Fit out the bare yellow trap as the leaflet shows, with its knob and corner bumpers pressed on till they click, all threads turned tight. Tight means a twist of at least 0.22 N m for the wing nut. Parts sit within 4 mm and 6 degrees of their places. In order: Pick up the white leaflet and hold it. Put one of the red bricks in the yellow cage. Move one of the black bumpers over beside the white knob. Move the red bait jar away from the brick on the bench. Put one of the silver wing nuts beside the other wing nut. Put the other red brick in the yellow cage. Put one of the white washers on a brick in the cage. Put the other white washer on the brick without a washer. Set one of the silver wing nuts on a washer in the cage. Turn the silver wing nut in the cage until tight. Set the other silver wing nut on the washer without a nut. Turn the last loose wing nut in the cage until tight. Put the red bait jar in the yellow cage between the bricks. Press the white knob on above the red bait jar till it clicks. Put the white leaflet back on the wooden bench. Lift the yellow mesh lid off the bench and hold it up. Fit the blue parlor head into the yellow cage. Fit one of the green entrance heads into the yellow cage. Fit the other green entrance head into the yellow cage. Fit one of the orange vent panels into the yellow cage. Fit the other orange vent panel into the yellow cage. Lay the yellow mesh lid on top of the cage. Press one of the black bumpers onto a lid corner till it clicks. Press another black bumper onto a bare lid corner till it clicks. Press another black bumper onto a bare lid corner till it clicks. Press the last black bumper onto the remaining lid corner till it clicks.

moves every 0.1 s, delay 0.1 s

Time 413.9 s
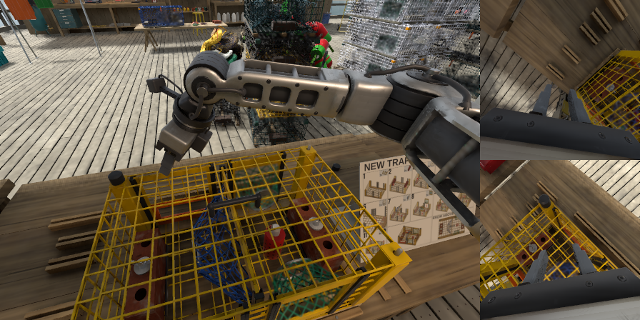C541 R465575334453588513527501596048e562534317 L388573266500600500573500569033e373533197 E487540

R540512494
R521519497
R508517499
hold
hold
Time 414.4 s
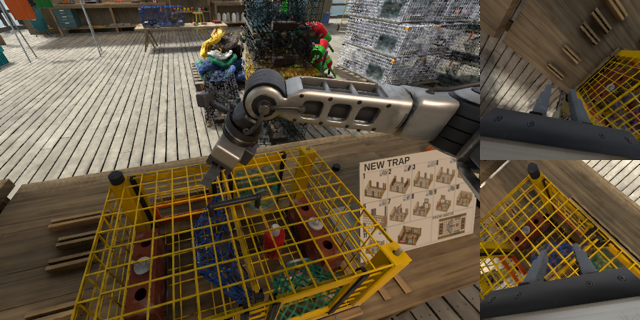C541 R483581332454588512527501596048e580538312 L388573266500600500573500569033e373533197 E487540

hold
hold
B499500503
B498500508
B496500514
B495500519
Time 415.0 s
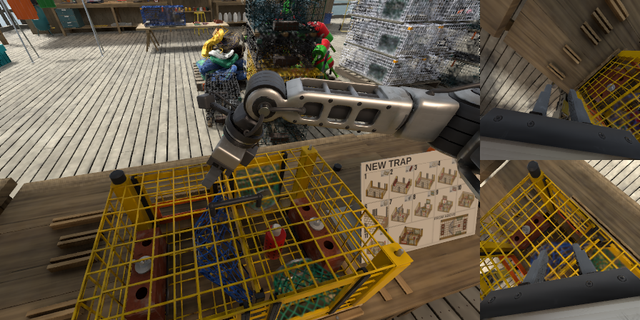C541 R483581332454588512527501596048e579538313 L388573266500600500573500569033e373533196 E487540

B493500523
B492500528
L500500499 B491500533
R499500499 B490499538
B488499542
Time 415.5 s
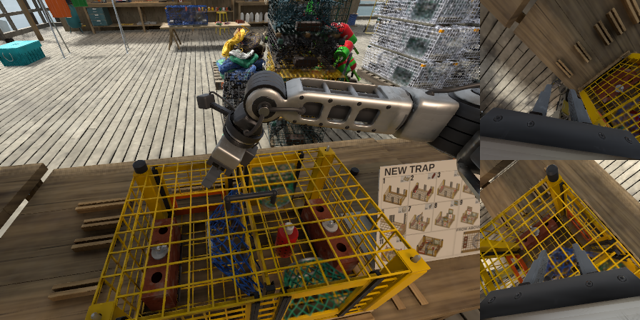C541 R483581332454588512527501596048e578538313 L388573265500600500573500569033e374533194 E487540

B487499546
B486500551
L499500500 B485500555
B483499559
R500500500 L500500499 B482499562
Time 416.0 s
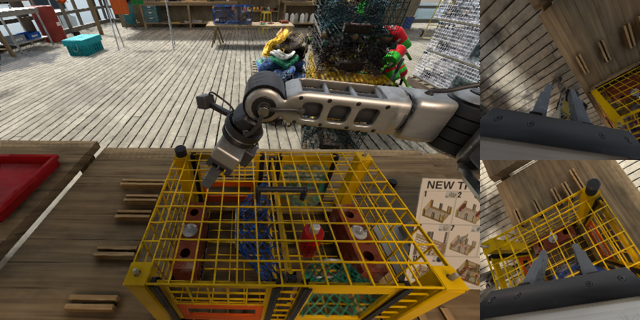C541 R483582331454588512527501596048e580538312 L388573265500600500573500569033e373533196 E487540

B482499566
B481499569
B480498572
B479498574
B479498577
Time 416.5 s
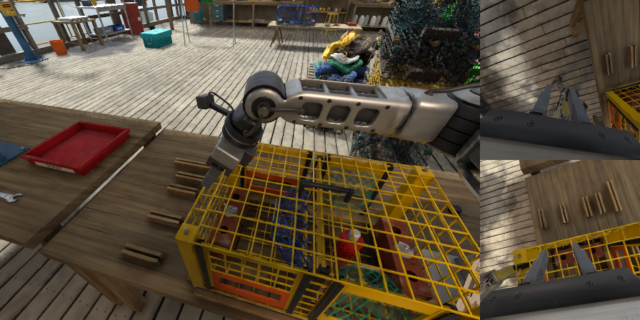C541 R483582332454588512527501596048e577538313 L388573265500600500573500569033e374533191 E487540

B478499579
R499500500 B477499582
L500500499 B477498583
B477498584
B476498585
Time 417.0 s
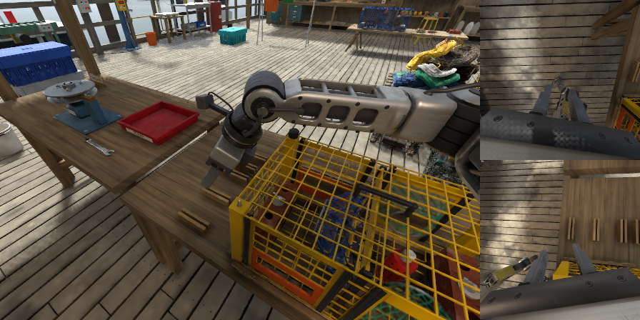C541 R483582332454588512527501596048e579538313 L388573265500600500573500569033e374533196 E487540

B476498586
B476498587
L500499500 B476498587
B476498586
B476498586
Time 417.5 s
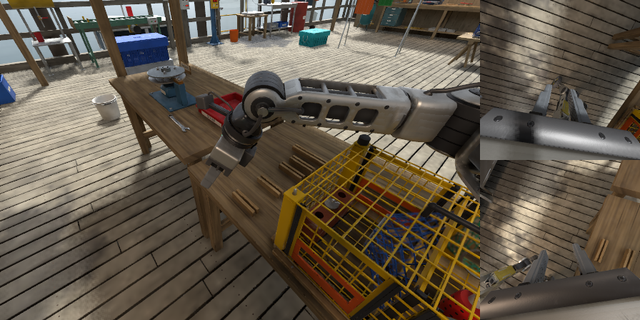C541 R483582332454588512527501596048e579538312 L388573265500600500573500569033e373533196 E487540

B476498585
B477498584
B477499583
B477499582
B478498579
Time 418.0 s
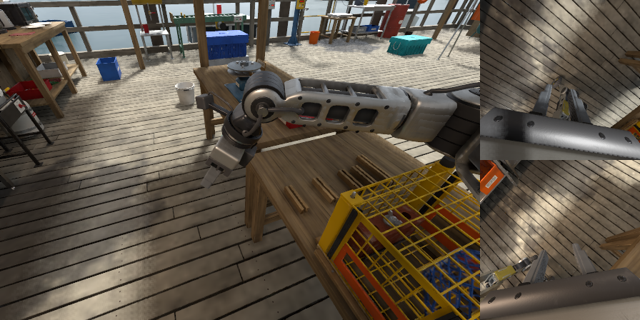C541 R483582331454588512527501596048e577538314 L388572265500600500573500569033e374533191 E487540

B479498577
B479499575
B480499572
B481499569
R501500500 B482499566
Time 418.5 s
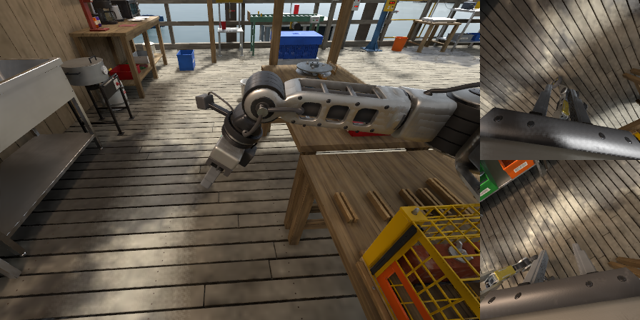C541 R483582332454588512527501596048e577538314 L388573265500600500573500569033e374533192 E487540

L501500501 B482499562
B483499558
B485499555
B486499551
B487499547
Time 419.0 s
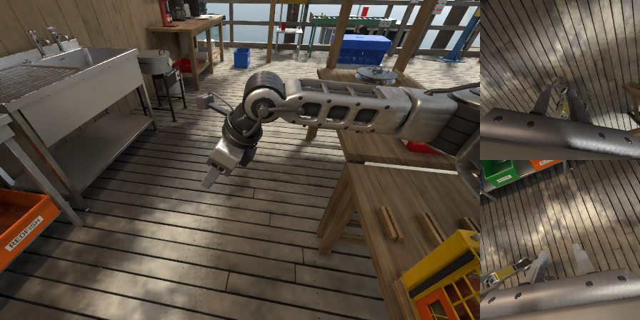C541 R483582332454588512527501596048e579538313 L388572265500600500573500569033e373533196 E487540

B488500542
R501500500 B490500537
L500500501 B491500533
B492499528
B493500523
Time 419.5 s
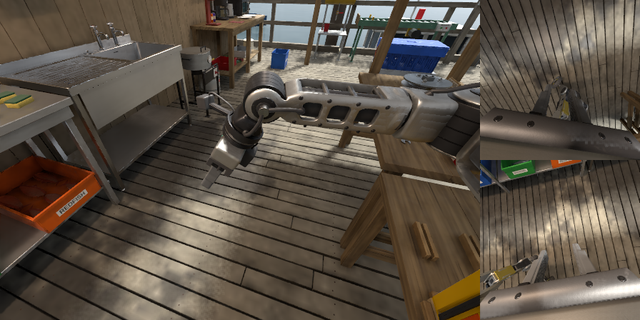C541 R483582332454588512527501596048e580538312 L388573265500600500573500569033e373533196 E487540

B495500518
R501500501 L500501501 B497500514
R501500501 B498500508
hold
B497500496
